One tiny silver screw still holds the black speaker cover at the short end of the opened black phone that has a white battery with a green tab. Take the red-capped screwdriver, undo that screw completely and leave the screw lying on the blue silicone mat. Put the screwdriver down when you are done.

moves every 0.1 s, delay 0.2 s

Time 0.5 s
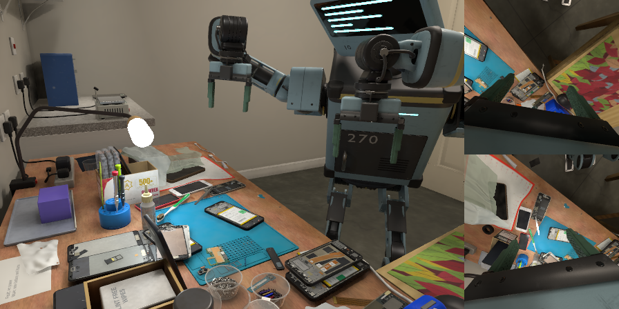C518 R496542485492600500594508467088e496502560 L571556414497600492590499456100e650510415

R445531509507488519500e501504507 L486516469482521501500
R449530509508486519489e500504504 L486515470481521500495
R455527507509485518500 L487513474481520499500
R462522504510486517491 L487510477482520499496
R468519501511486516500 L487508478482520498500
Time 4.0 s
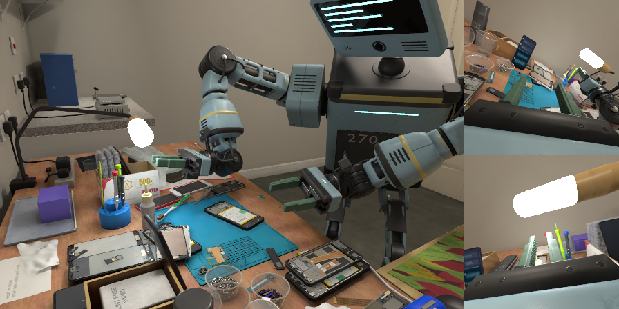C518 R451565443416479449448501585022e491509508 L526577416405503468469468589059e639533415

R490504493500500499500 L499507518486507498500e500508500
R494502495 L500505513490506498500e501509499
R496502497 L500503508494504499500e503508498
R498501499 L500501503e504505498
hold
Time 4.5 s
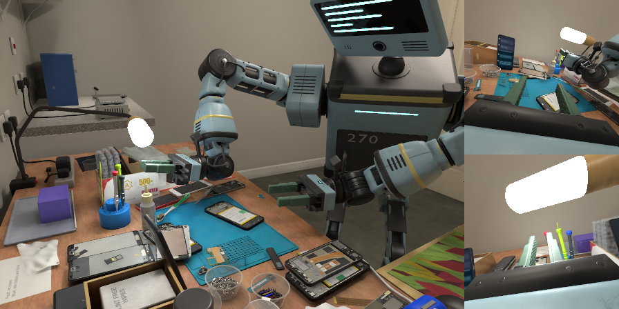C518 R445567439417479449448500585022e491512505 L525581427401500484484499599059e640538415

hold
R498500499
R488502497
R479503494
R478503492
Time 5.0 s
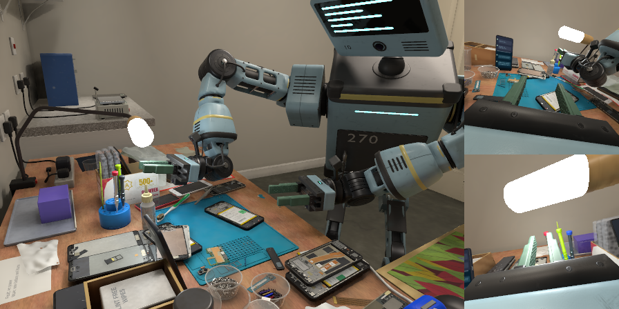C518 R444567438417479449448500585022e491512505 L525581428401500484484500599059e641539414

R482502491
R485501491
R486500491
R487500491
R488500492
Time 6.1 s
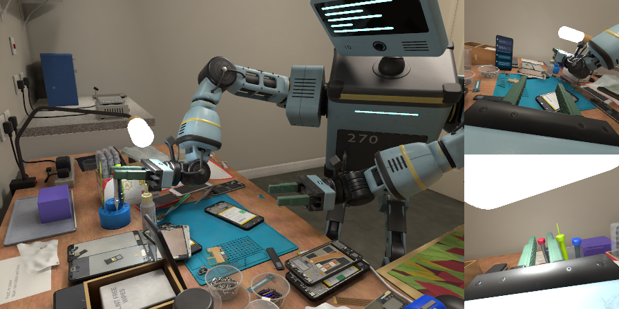C518 R429568431417479449448500585022e491517501 L525581428401500484484500599059e641539414

hold
hold
hold
R500497499
R500492499
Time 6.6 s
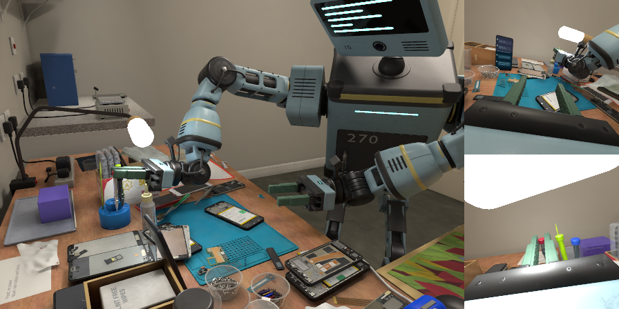C518 R429568432417479449448500585012e490517501 L525581428401500484484500599059e641539414

R500486500
R500483501
R500483500
R500485499
R500489500
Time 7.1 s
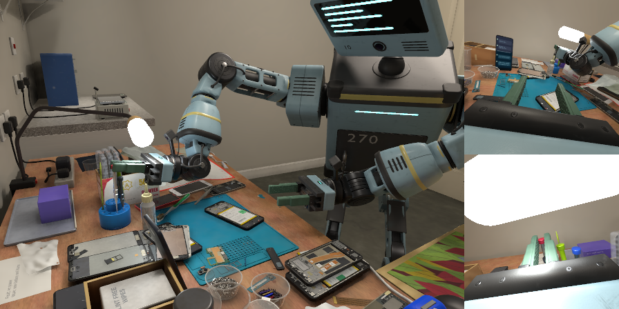C518 R429564431417479449448500585012e491514504 L525581428401500484484500599059e641539414

R501493500
R506497497
R512500496
R519501504
R524501514
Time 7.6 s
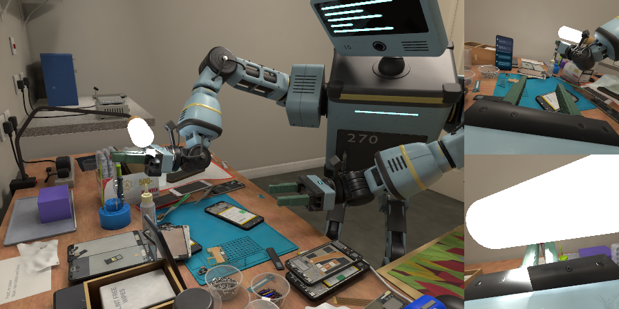C518 R430558431417479449448500585012e491510506 L525581428401500484484500599059e641539414

R528502520e500492509
R530503521e501492507
R534502520
R537501517500499500500
R535500509500494500500
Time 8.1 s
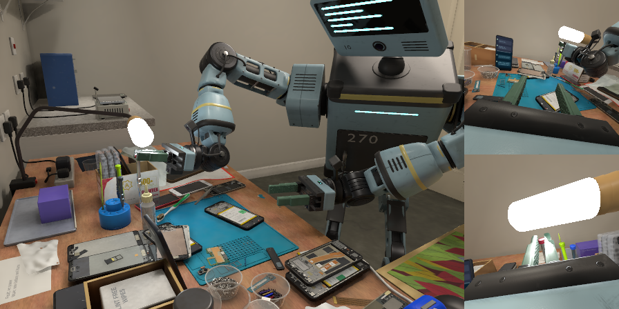C518 R444559438417479449448500585012e492507509 L525581428401500484484500599059e641540414

R531500500500488501500
R528500494500484501500
R528500491500482500500e496501513
R528500490500481500500e495502515
R528499491499481500500e499498507
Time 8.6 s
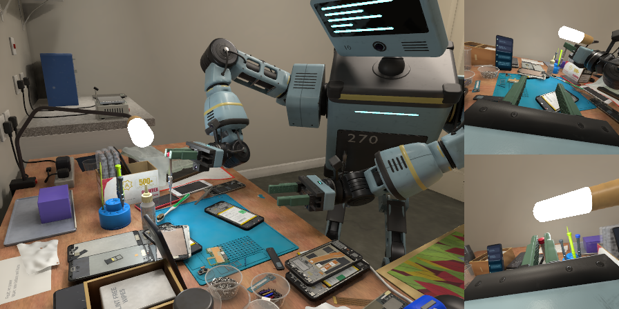C518 R461560441424479439437500578012e492504512 L525581428401500484484500599059e641540414

R528500491500481500500
R529500490500481500500
R529500491500481500500
R529500492500482501500e504495496
R529501492500482501500e504495494
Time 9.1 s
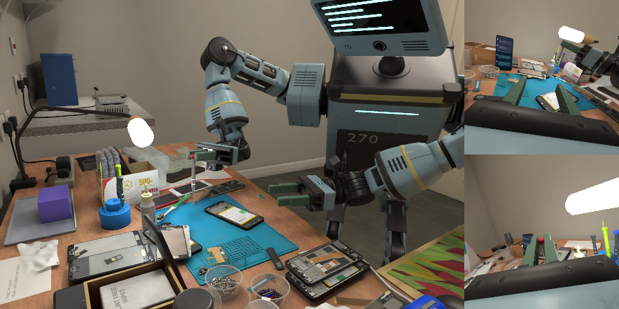C518 R478559434453479414412500548012e491503516 L525581428401500484484500599059e641539414

R529500492500481500500e500500501
R528500493500481500500e496504508
R528500493500482500500
R529500493500482500500
R530500493500481500500
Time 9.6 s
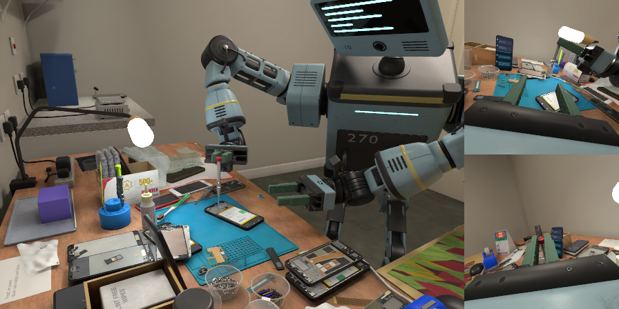C518 R494560430485479403401500515012e492502516 L525581428401500484484500599059e641539414

R528502494500482500500
R523503496500485500500e500503494
R514508498500491500500e495511500
R505512499e493515502
R500508500500499500500
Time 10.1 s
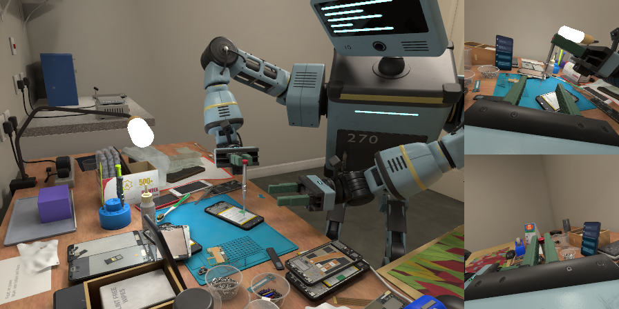C518 R509560426517479404402500482012e492503513 L525581428401500484484500599059e641540414

R500502500
hold
hold
L489502499500500500488
L478504497500500500475
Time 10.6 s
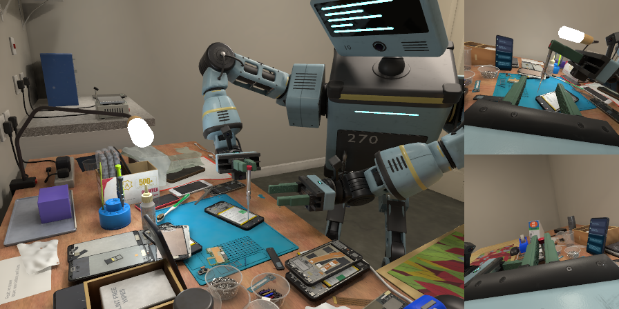C518 R510564426521479404402500479012e490507513 L525581428401500484484500599059e641540414

L473505497e484515511
L475505497500500500489e486518511
R500500500 L477503497e488516511
L480502497500500499496e489515510
L482501497e490513509
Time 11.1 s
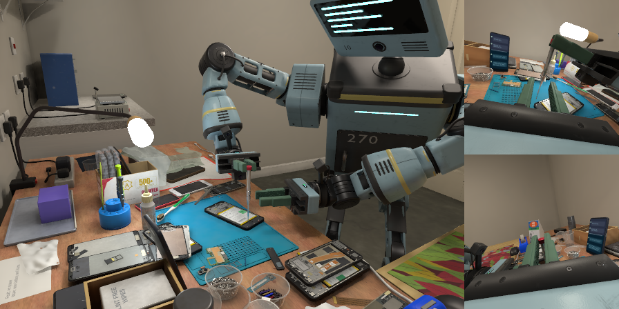C518 R510564426521479404402500479012e490507513 L516583427401500484484500599030e635546419

L484501497e491512509
L491500498e496508505
Le500503501
hold
L500500500500500500474
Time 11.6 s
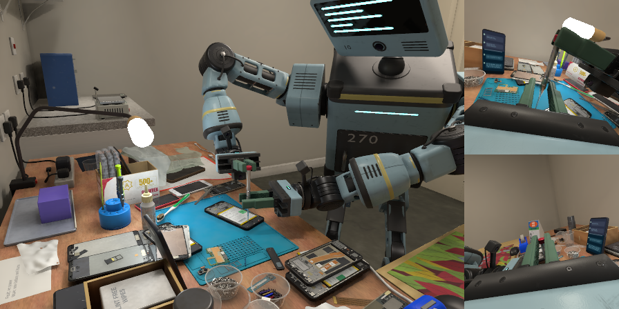C518 R510564426521479404402500479012e490507513 L505584426401500484484500599026e630552424

hold
hold
hold
hold
hold
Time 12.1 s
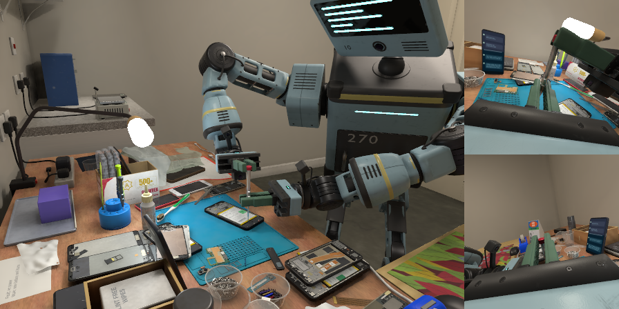C518 R510564426521480404402500479012e490507513 L505584426401500485485500599008e630552424

R500500500500500500518
hold
hold
hold
R500501500503500501505
R500502498510501502500
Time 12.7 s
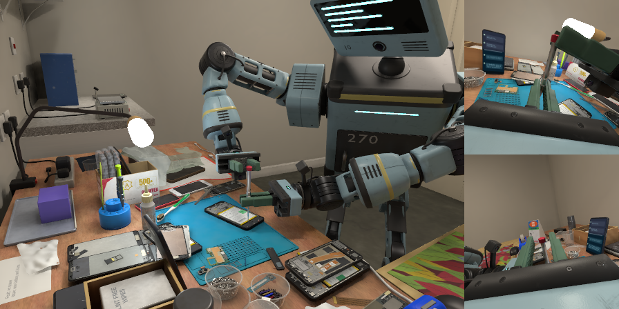C518 R510564425521480404402500479030e490507513 L505584425401500484484500599008e630552423

R501501497516501503500e510474509
R501502498518501504500e509474516
R500503499518502504500e507479520
R500503498518502504500e507482519
R500503499519501504503e508483517
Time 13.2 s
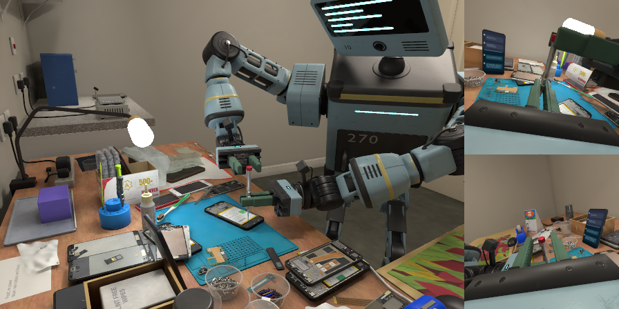C518 R510565425520500402402500480035e494498517 L506583425401500484484500599008e630552424

R500502499518501503500e508485515
R500502499518502504500e507487512
R500503500519502504500e507489509
R501502500519501504500
R501502500518501504500
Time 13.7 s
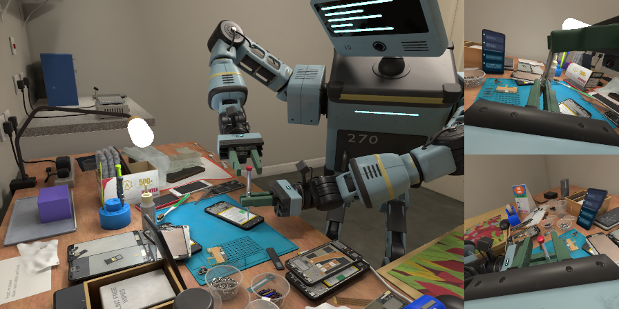C518 R510566424515535407401501484038e498490526 L505584426401500484484500599008e630552424

R501502500518501504500
R500502500518501503500
R500503501518501503500 L500500500
R500506501518501504500
R501508501518500504500
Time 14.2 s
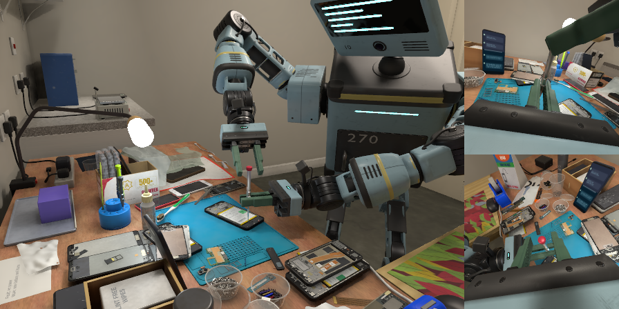C518 R510567424511565425401500486038e502484525 L505584426401500484484500599008e630552424

R501509501519498504500e496509484
R500510501518498504496e492514483
R499511501518499503500e493514480
R500510500518499503500e496513476
R501510501518498504500e498514474
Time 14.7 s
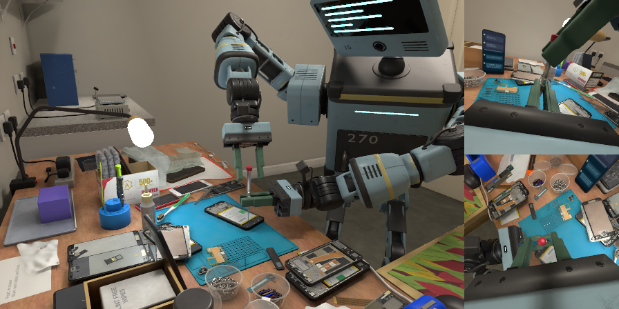C518 R510571424506587452401499485034e501486518 L505584426401500484484500599008e630552423

R501510501518498504496e500514473
R500509501518498503500e501515472
R500508501518498503500e503516470
R500509502518498504500e504517471
R500509502518498504496e506517471
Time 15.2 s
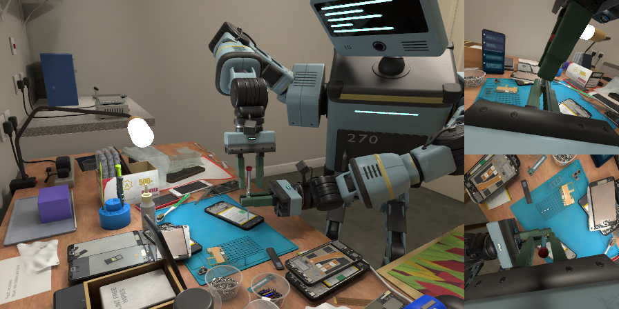C518 R510576425502598481402499483030e500494504 L505584426401500484484500599008e630552424

R500508501517498504500e508516471
R500506500512499503500e507512478
R500503500506500501500
hold
hold
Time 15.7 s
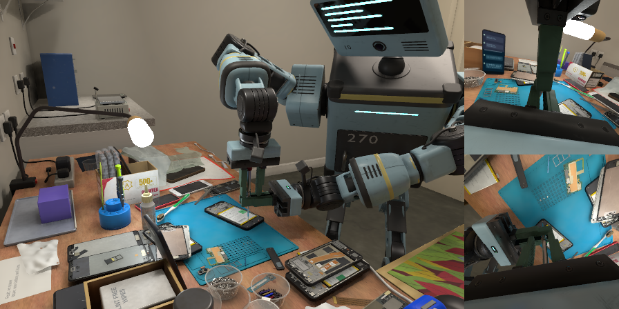C518 R510581425496599516402500479026e503503489 L505584425401500484484500599008e630552423

hold
R499499499502500501494
R498498498503500501474e501506494
hold
hold
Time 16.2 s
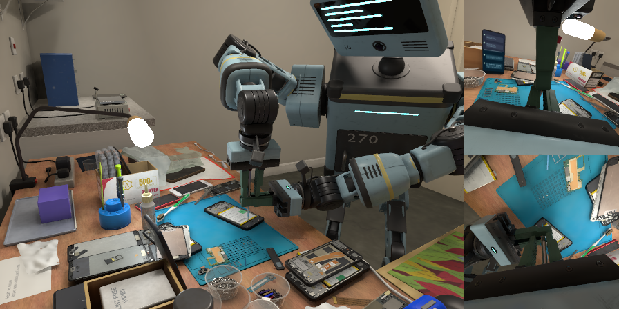C518 R510580425496598519402500479013e504503487 L505584426401500484484500599008e630552423

hold
hold
hold
L499500500500500500518
hold
R500500500
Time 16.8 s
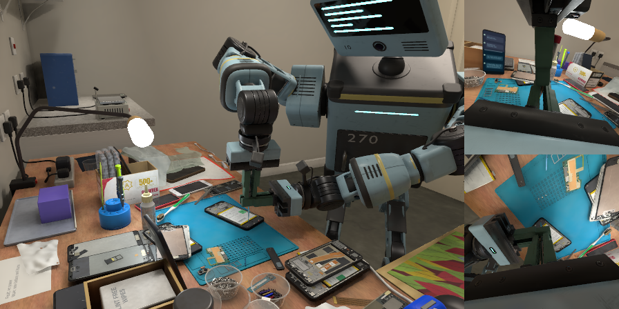C518 R509580425495598520402500479008e503504487 L506584425401500484484500599008e630552423

R499500500501500500500
L507500501500500500511
L518500504
L525499506500500500512
R501500500 L526499507
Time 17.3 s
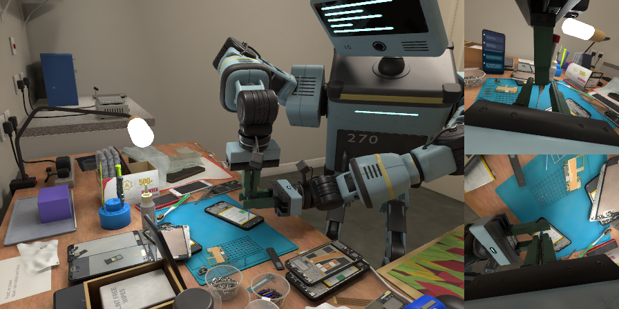C518 R509580425496598521402500479008e503505486 L506584426401500484484500599033e631552423

L526500507500500501511e517492488
R500500500 L526499506e516492489
L520499505e514495491
L509500502e507499496
Le502500499
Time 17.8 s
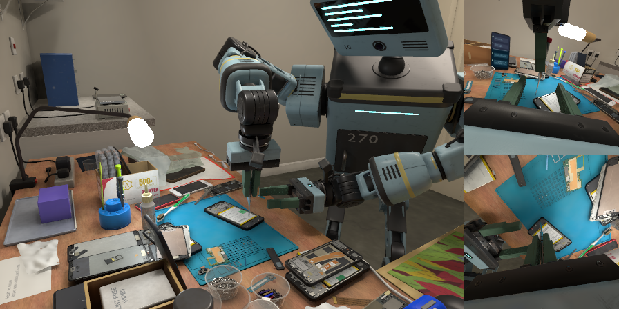C518 R510580425496598521402500479008e504504486 L521583429401500484484500599060e641548415

hold
hold
R498500501500509500500e495506503
R496501503500520500500e488515506
R496502502500532500500e488516506
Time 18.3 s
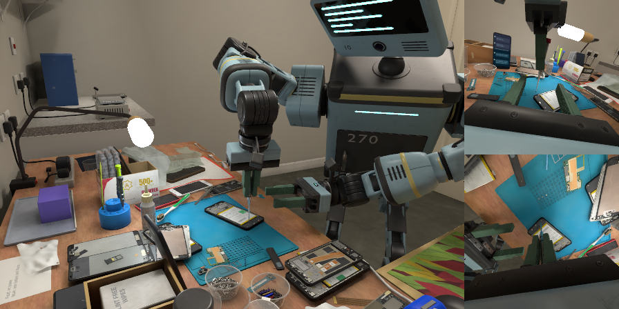C518 R509580425496598521402500479008e503505486 L523583429401500484484500599060e642548414

R498501501500540500500e493507506
R499501501500543500500
R498501500500544500500
R498501500501544500500 L500500501
R499501501501544500500e493499513
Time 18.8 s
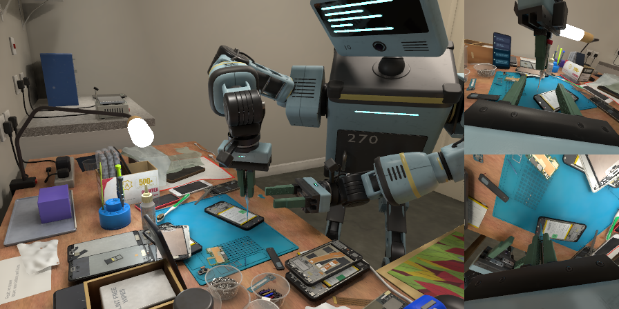C518 R508581426508598519408500540008e499509490 L523583429401500484484500599060e642548414

R500501501500544500500
R499501502500544500500
R499501502500544500500
R500501501500544500500
R500501501501544500500e496494515
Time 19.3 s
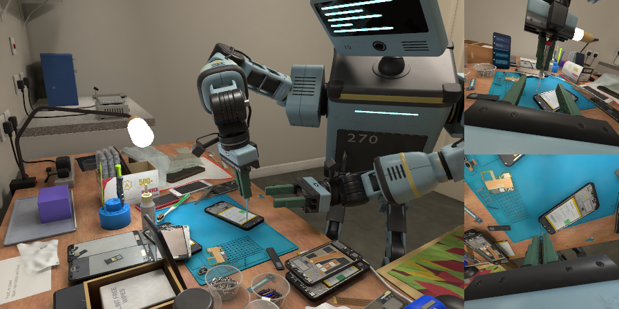C518 R508582426520598506469500595008e496508496 L523583430401500484484500599060e642548414

R500501502501544500500
R500502502500545500500
R500501501500543500500
R501501501500535500500
R501501501500525500500
